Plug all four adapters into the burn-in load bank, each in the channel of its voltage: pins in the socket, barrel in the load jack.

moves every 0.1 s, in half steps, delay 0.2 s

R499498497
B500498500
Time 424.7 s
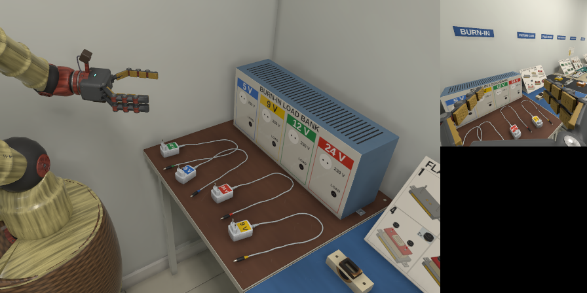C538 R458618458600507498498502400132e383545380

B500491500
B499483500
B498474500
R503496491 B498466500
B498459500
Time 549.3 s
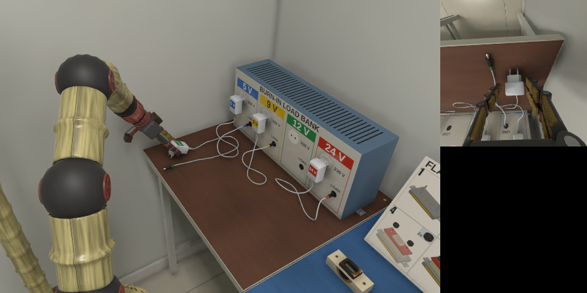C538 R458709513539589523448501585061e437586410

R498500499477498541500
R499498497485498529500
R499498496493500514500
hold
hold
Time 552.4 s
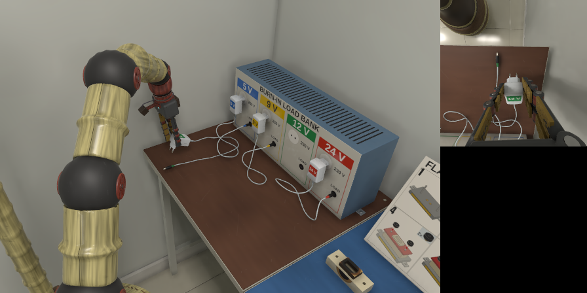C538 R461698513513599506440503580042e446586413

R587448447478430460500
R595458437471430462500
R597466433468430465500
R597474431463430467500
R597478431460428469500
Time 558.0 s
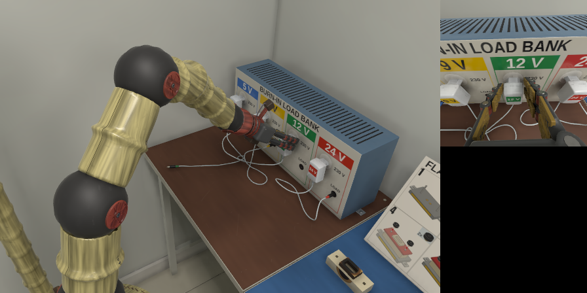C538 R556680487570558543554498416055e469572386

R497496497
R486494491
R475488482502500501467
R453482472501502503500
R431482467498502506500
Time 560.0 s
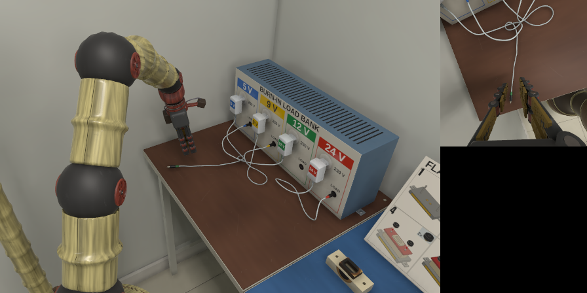C538 R472696496513599510522507403028e450571397

R474542501489508524500
R488518498495506513500
hold
hold
R501498498
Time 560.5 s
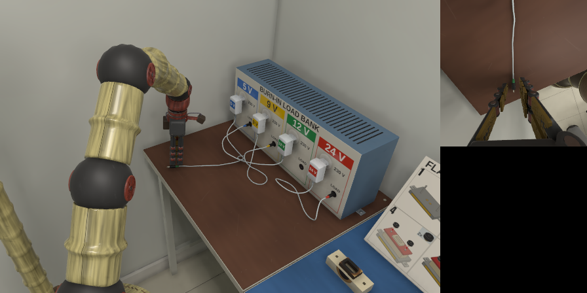C538 R463709498491600498512499401028e454582410

hold
R501504498
R501510498
R501520496
R501524498
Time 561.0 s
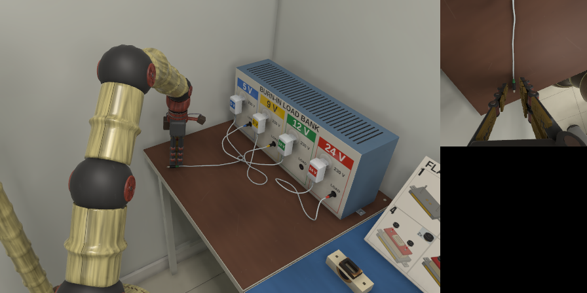C538 R463710498491600499512500401028e454582411

R501526498502502501500
R501522498
R501514496
R499506496500500500500
hold
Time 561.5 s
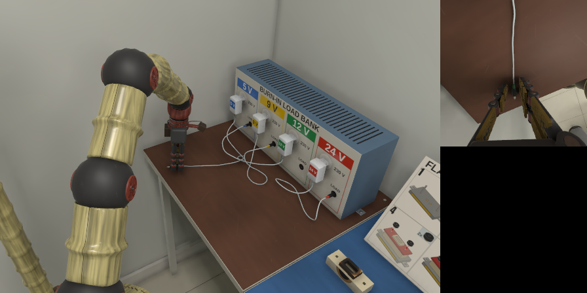C538 R463717498491600499511500401028e455585413

hold
R499504497499500502472
hold
hold
R499504496502500501500
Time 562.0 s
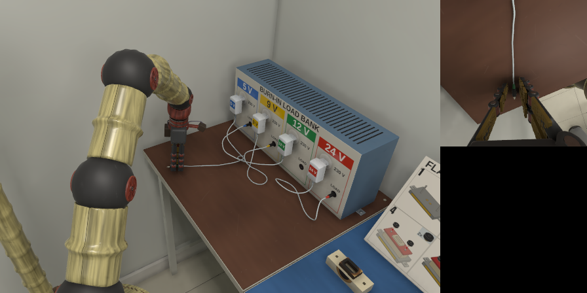C538 R463717498491600498511499401028e455586414

hold
hold
R499504502
hold
hold
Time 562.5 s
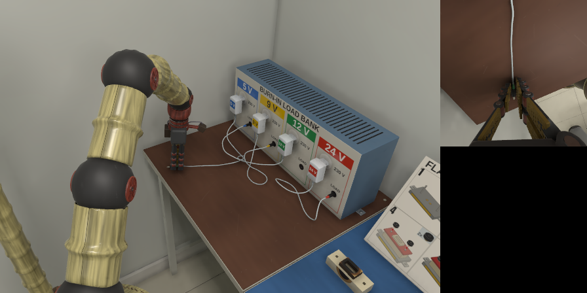C538 R463717497491600498511499401010e455586414

hold
hold
hold
R499492497
R499482497
R503464497502508501500
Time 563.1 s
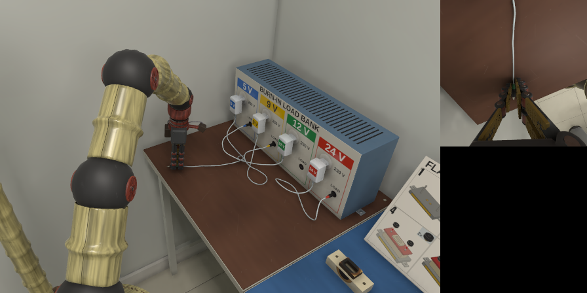C538 R463717498491600499511500401009e455585414

R511446493502520501500
R526436488502540501500
R543438481500560500500
R561444471499576502500
R578452462499584502500
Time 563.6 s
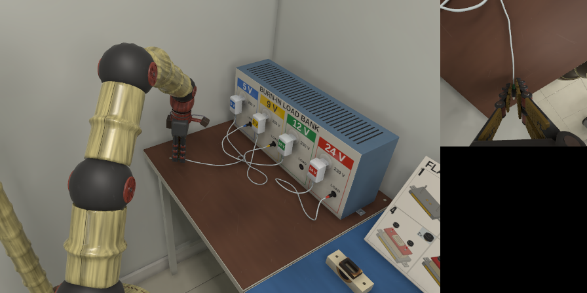C538 R468704496491600503482501402009e457578406

R586464450499584502500
R590472445497580503500
R593478444497576503500
R594482447497574503500
R596486447497574503500
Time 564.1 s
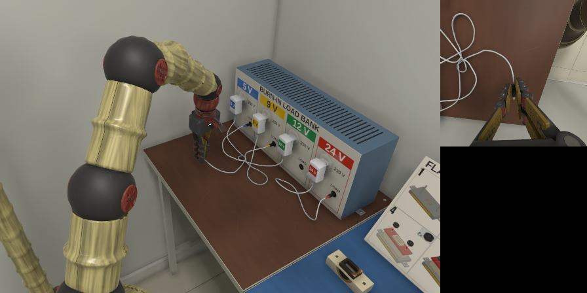C538 R489696485492599508423499436009e463572395

R596490446497572503500
R597494448499572504500
R598496453499574504500
R600500458499574504500
R602502465501576504500
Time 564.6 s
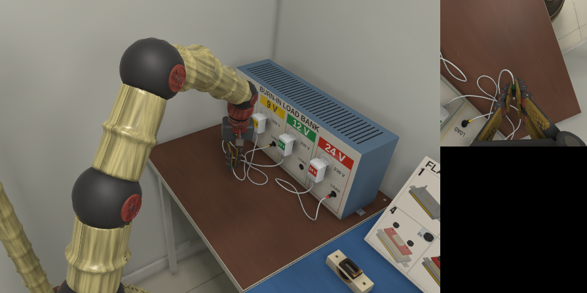C538 R518694471495599512400494507009e474569386

R605504474503578503500
R605506485505578504500
R597510501505572504500
R588510515505562504500
R572510524504540501500
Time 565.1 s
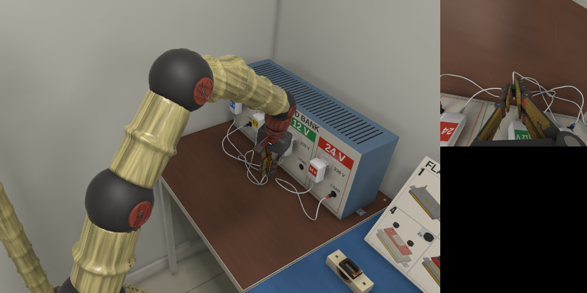C538 R544696465499599516426489566009e484573385

R555508524503520499500
R536504519503508497500
R521502512
R507498505501500498500
hold
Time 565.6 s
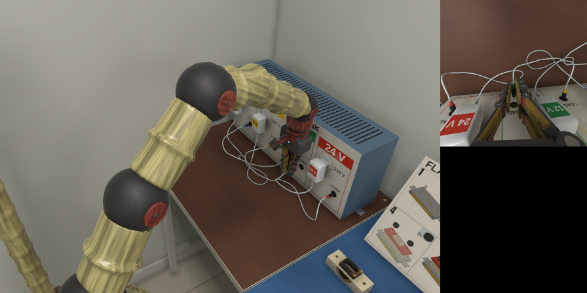C538 R560699471502598518446486583009e493581390

R499496497
hold
hold
R501496498
R502496501
R506494502
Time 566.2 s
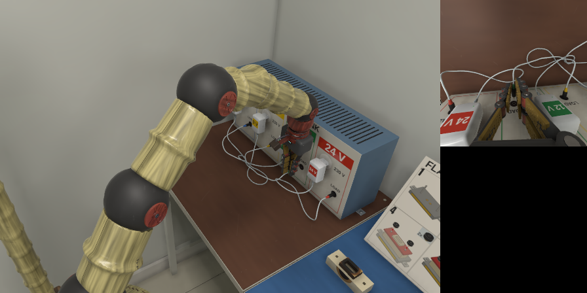C538 R560699472503598517446487583009e494582390

R508494503502502501500
R510494502
R508498501
R508500503
R508502503
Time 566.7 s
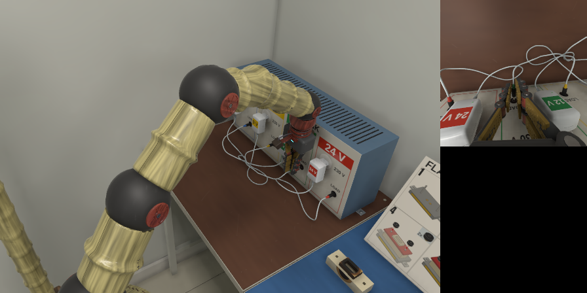C538 R562699473502598518447486583009e495583391

R506502500
R506500500
R506498500
R508496503501502498500
R508494503505502493500
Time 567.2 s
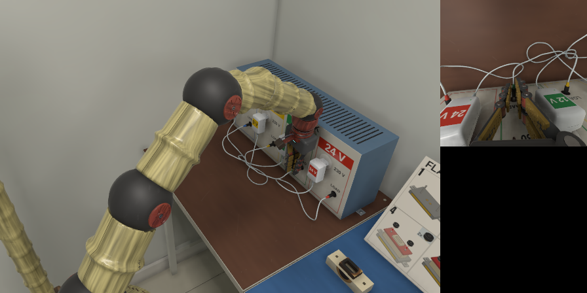C538 R564700474502598518447486583009e496584392

R506492502505500491500
hold
R504490499503500497500
hold
hold
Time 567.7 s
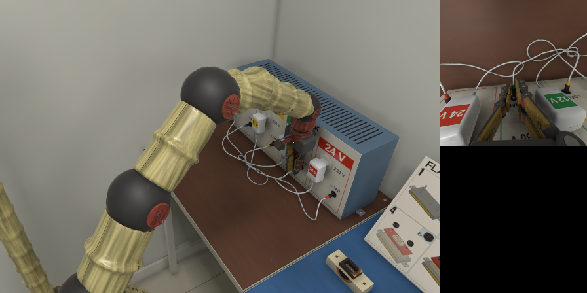C538 R564700474505598519446487583009e496584392

R508490503
R511490504
R514490507
R516490508
hold
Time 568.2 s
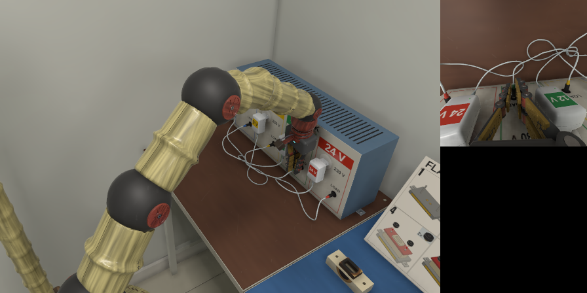C538 R565700475505598519446486583009e496584392

hold
R504494501
R499496497
hold
hold
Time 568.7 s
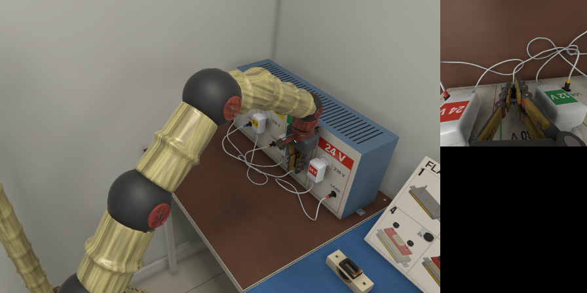C538 R566700475506598520446486583009e496584392

hold
R503496499500500500514
hold
hold
hold
hold
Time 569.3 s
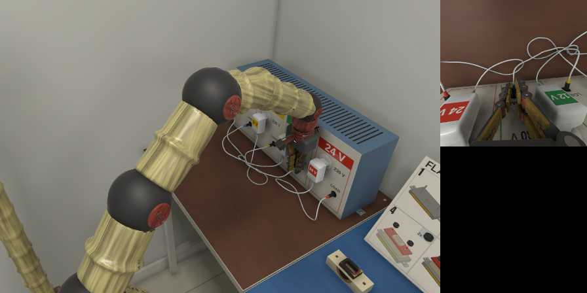C538 R566700475506598520446486583010e496584392

hold
R497494497
R492488493
R488480487
R473466475
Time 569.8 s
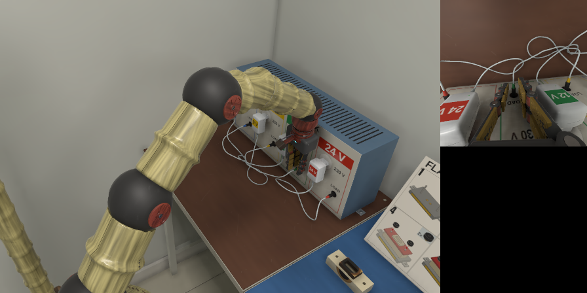C538 R566700475506598520446486583024e496584392

R455456465500500500540
R438448454500500500540
R427446448499500502540
R420444445499500502540
R417444447499500502540
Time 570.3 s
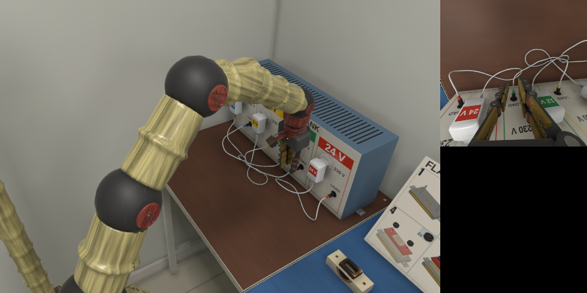C538 R556691468507598521446486583024e488574384

R419444447499500502540
R426448452499500502537
R443460462
R463472474e479482482
R483486488e496490499
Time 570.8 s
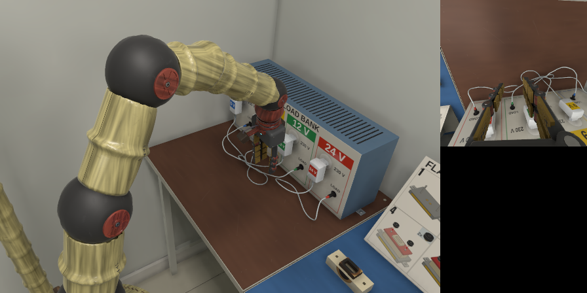C538 R535677455507597521446485583050e470560368

hold
hold
hold
hold
hold
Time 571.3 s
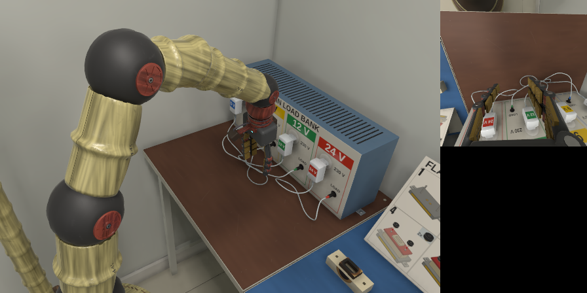C538 R530674452506598521447486583070e466557365

hold
hold
hold
R499496497
R497494497
hold
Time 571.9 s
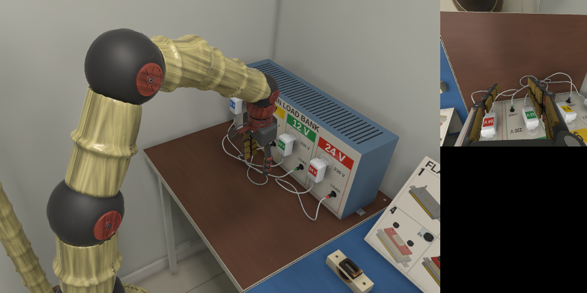C538 R530674452506598521447486583070e466557365

R499496496
hold
hold
hold
hold
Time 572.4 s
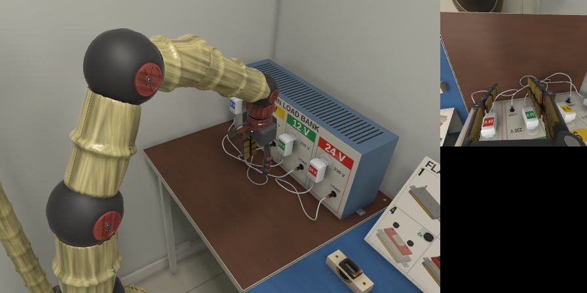C538 R530674452506598521447486583070e466557364

hold
hold
hold
hold
hold
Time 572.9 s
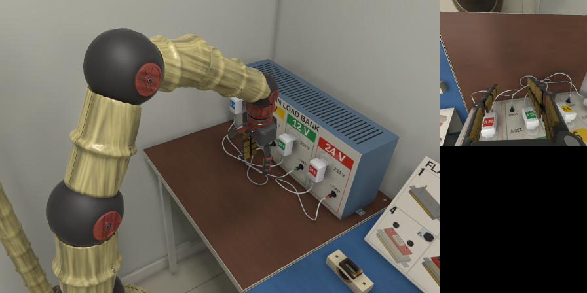C538 R530674452506598521447486583070e466557364

done
